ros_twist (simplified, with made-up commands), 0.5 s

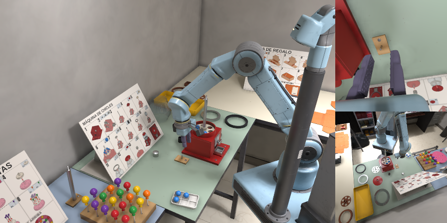R 341 362 135, -12 -9 -99, -59 81 0, 28. Base. Camera -616 843 918, 80 -33 -50, -38 -92 0

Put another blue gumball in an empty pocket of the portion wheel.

twist: {linear: {x: -0.233, y: 0.107, z: -0.099}, angular: {x: 0.11, y: -0.15, z: -0.03}}
gripper: {position: 0.028}
cmd_vel: {linear: {x: 0.000, y: 0.000}, angular: {z: 0.000}}
